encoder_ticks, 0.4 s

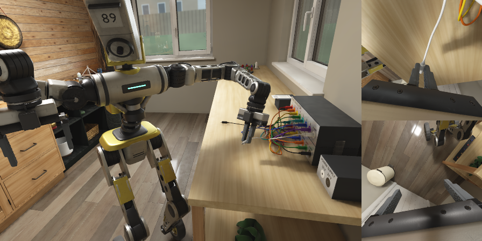R joints -6 108 26 121 -64 97 -142, 314 -343 260, 0 0 -100, 0 100 0, 110. L joints 76 80 -82 107 103 -75 -61, 389 330 89, 3 -34 -94, 100 9 0, 12. Torso joints 353. Base. Camera 881 -295 507, -78 49 -38, 56 83 -6
1984,3275,2345,3425,1316,3154,429,110,2909,2960,1117,3267,3222,1195,1357,12,353,0,0,2048

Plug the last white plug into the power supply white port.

1984,3274,2345,3425,1316,3153,429,110,2961,2904,1093,3219,3106,1269,1845,0,353,0,0,2048
